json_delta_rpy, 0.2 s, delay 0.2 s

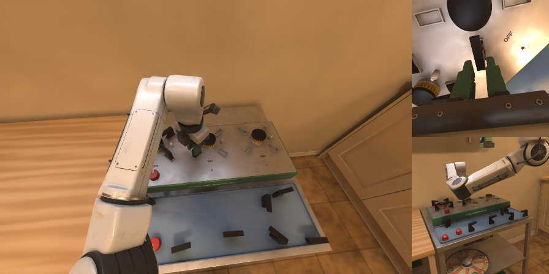R 756 292 915, 0 0 -100, -49 -87 0, 22. Base. Head 10 54. Camera 514 208 1327, 58 10 -81, 17 -98 0

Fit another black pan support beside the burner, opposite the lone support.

{"arm": {"position": {"x": -41.1, "y": 28.2, "z": -3.5}, "rotation": {"roll": 0.1, "pitch": 0.0, "yaw": -4.1}, "grip": 0.26}}
